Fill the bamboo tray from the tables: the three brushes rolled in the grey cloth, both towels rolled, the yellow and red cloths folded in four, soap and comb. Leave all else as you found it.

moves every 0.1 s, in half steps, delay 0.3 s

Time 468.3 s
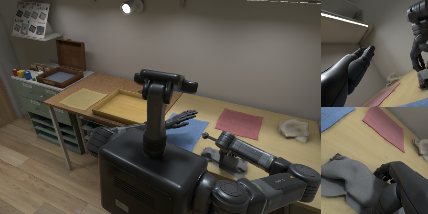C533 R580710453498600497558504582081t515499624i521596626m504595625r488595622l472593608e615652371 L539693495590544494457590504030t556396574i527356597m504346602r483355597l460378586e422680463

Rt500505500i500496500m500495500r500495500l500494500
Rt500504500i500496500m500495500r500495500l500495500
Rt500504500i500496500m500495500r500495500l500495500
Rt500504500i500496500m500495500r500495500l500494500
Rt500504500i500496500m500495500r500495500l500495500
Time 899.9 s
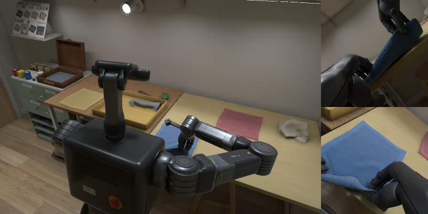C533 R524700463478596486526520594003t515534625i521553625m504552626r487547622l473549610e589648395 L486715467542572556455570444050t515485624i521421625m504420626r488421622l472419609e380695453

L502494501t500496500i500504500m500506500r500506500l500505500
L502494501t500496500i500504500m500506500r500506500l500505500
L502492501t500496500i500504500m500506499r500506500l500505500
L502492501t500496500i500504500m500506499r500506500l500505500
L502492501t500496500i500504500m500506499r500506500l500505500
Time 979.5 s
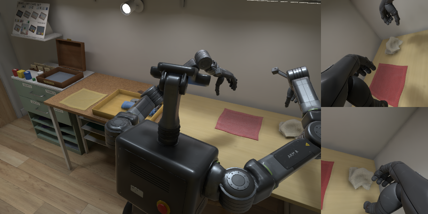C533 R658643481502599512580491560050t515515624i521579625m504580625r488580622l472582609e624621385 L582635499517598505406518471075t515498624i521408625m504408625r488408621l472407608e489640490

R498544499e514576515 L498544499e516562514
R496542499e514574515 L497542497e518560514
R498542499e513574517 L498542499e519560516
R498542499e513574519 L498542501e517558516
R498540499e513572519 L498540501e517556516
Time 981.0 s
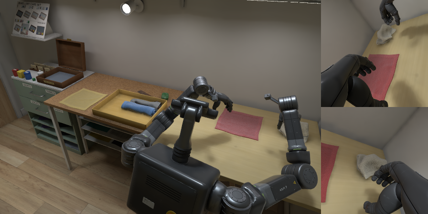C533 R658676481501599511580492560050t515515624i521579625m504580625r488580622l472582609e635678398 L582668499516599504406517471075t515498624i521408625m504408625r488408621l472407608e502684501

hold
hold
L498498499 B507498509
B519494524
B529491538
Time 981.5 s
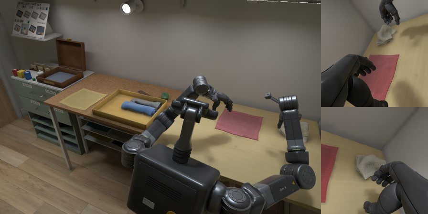C533 R658674481501599512580492560050t515515624i521579625m504580625r488580622l472582609e634678399 L582667498516599505406517471075t515498624i521408625m504408625r488408621l472407608e503683501

B529491538
B519494525
hold
hold
hold
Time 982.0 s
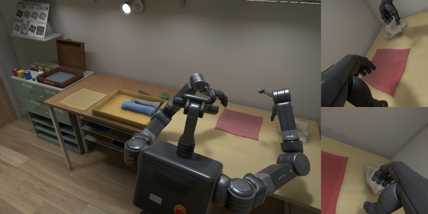C533 R656676502500599512574492567050t515515624i521579625m504580625r488580622l472582609e639678418 L579668513515599506409517463075t515498624i521408625m504408625r488408621l472407608e499684507

L501504504500500500500
hold
hold
hold
hold
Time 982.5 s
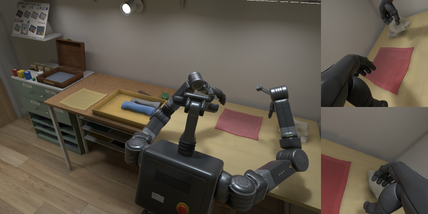C533 R654674503500599512573491568050t515515624i521579625m504580625r488580622l472582609e640678420 L577666513516598507409518462075t515498624i521408625m504408625r488408621l472407608e498683508

hold
hold
hold
R519506493500510500500t500502500i500499500m500499500r500498500l500498500 L498496494499504498500
R538514486498518501500t500508499i500496500m500498500 L499494490501506498500e491496504
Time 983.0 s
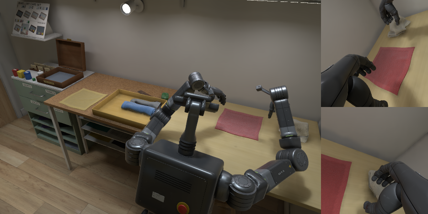C533 R655674504500599512573492568050t515515624i521579625m504580625r488580622l472582609e640678420 L578667514516598507409517462075t515498624i521408625m504408625r488408621l472407608e498683508

R553522480498524501500t500502500i500499500m500499500r500498500l500498500 L501492489501508498500e485492506
R553522482498524501500t500508499i500496500m500497500 L499494490501510498500e485490506
R553522482498524501500t500497500i499500500m500499500 L499494490501510496500e490498503
R551522483498524501500i499500500m500499500 L499494490501510498500
R553522482498526501500i500501500 L499494490499508498500
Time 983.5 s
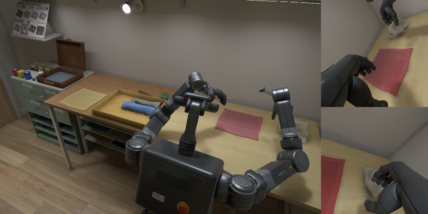C533 R661677502501599511579493560043t515519624i521577625m504578625r488578622l472580609e640679419 L578666513517598507408519465075t515498624i521408625m504408625r488408621l472407608e497682509

R553522482500526500500 L499494490499508498500
R551520483500524500500 L499494490501510496500
R551520483498524501500 L501494489501510496500
R551520483498524501500 L501494489501510496500
R551522483498524501500 L499494490499508498500
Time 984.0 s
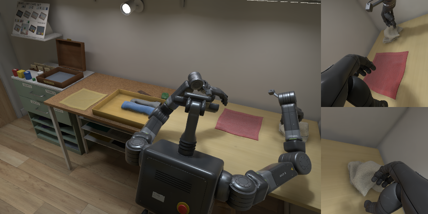C533 R675683498502600510591494542045t515517624i521577625m504577625r488578622l472580609e642680417 L579665510520598506406521472075t515498624i521408625m504408625r488408621l472407608e496682509

R551522483498524501500 L499494490499508498500
R551520483498524499500 L499494490501510498500
R551520483498524499500 L501494489501510496500
R551520483498524501500 L499494490501508496500
R551520483500524500500 L499494488501508498500
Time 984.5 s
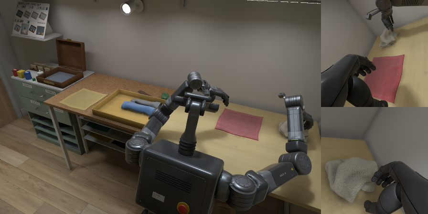C533 R690690493502600507598496521045t515517624i521577625m504577625r488578622l472580609e641680417 L580664508523597504405523481075t515498624i521408625m504408625r488408621l472407608e496683509

R547520484500522500500 L499494490501508498500
R530512488499516498500 L500496492499506498500
hold
hold
hold
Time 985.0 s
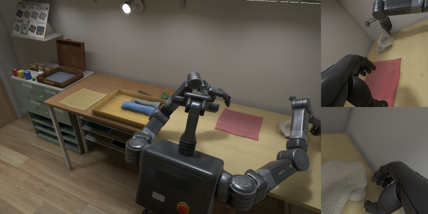C533 R702695489503600506600497503045t515517624i521577625m504577625r488578622l472580609e640677420 L580663506525597504404526488075t515498624i521408625m504408625r488408621l472407608e497683509

hold
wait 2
R496496499 L496498501
hold
hold
R496496499
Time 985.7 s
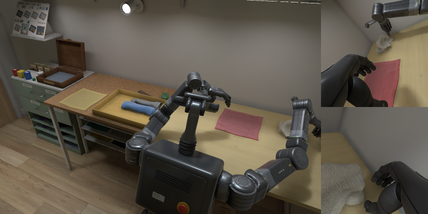C533 R703696488504600505600496499045t515517624i521577625m504577625r488578622l472580609e640677421 L580663505526597503404526488075t515498624i521408625m504408625r488408621l472407608e497684509

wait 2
R500506500499500502500
R504516501495500505500
R509524502495500505500
R509524502495500503500
R509524502495500503500
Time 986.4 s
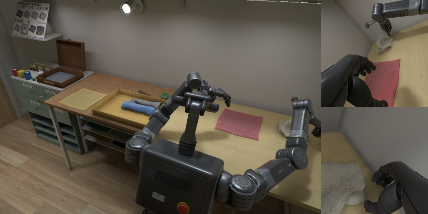C533 R704698489502600504600498500045t515517624i521577625m504577625r488578622l472580609e639676422 L580663505526597503404526488075t515498624i521408625m504408625r488408621l472407608e497684509

R507522502495500503500
R502518501 L496496499
R500512500
R497512497500500500500
R497512497
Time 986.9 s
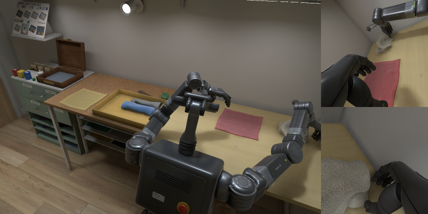C533 R706704490499600500600501500045t515517624i521577625m504577625r488578622l472580609e635673427 L580663505526597503404526488075t515498624i521408625m504408625r488408621l472407608e497684509

R498512499 L498498499
R498510499
R496512499
R497512497
hold
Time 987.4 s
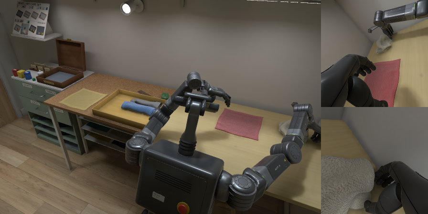C533 R707708490498600500600502500045t515517624i521577625m504577625r488578622l472580609e635675427 L580663505526597503404526488075t515498624i521408625m504408625r488408621l472407608e497684509

hold
hold
R493498496t500505500i500495500m500495500r500495500l500494500
R488498495
R486498495m500495500r500495500l500494500
R488498495t499504500i500495500m500495500r500495500l500495500
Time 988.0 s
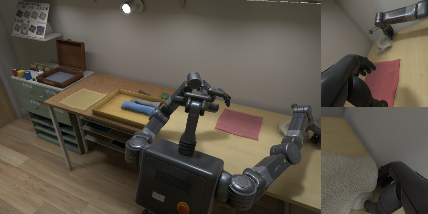C533 R707710490498600500600502500045t515516624i521577625m504577625r488578622l472580609e635676427 L580663505526597503404526488075t515498624i521408625m504408625r488408621l472407608e497684509

R488498495t499503500i500495500m500495500r500495500l500495500
R488498495t499503500m500495500r500495500l500495500
R486498495t499503500i500495500m500495500r500495500l500495500
R486498495t500503500i500495500m500495500r500495500l500495500
R486498495t500503501i500495500m500495500r500495500l500495500
